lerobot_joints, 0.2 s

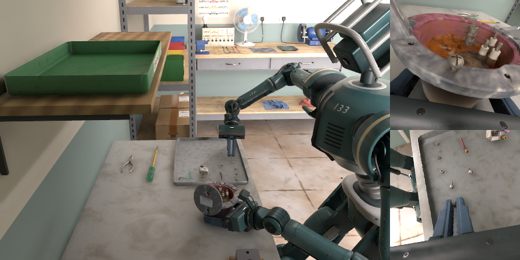R joints 82 90 -110 100 -43 58 -98, 352 -358 31, 10 71 -70, 99 -14 0, 7. L joints 2 25 -34 116 -154 29 -4, 451 26 22, 70 -65 -29, -68 -74 1, 97. Torso joints 350. Base. Camera 568 956 703, -5 -92 -39, -100 5 -1
{"right_j1.pos": 82.0, "right_j2.pos": 90.2, "right_j3.pos": -109.7, "right_j4.pos": 100.5, "right_j5.pos": -42.7, "right_j6.pos": 57.6, "right_j7.pos": -98.2, "right_grip.pos": 7, "left_j1.pos": 1.5, "left_j2.pos": 25.0, "left_j3.pos": -33.9, "left_j4.pos": 115.7, "left_j5.pos": -153.7, "left_j6.pos": 28.5, "left_j7.pos": -3.6, "left_grip.pos": 88, "t1.pos": 350.1, "forward.pos": 0.0, "left.pos": 0.0, "turn_left.pos": 0.0}

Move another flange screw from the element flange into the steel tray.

{"right_j1.pos": 81.1, "right_j2.pos": 89.4, "right_j3.pos": -110.2, "right_j4.pos": 99.6, "right_j5.pos": -41.8, "right_j6.pos": 56.9, "right_j7.pos": -99.7, "right_grip.pos": 0, "left_j1.pos": 1.5, "left_j2.pos": 25.1, "left_j3.pos": -33.9, "left_j4.pos": 115.9, "left_j5.pos": -153.8, "left_j6.pos": 28.4, "left_j7.pos": -3.7, "left_grip.pos": 79, "t1.pos": 350.2, "forward.pos": 0.0, "left.pos": 0.0, "turn_left.pos": 0.0}
